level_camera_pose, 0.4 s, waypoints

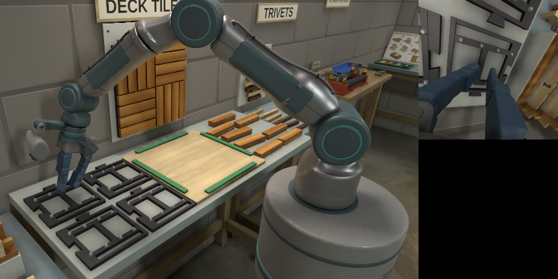R -374 527 762, -20 95 -23, -63 -31 -71, 19. Base. Camera 582, 2 43 90, 100 -5 0
R407632441480595477437469429019 B500500500

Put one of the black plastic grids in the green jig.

R406643440
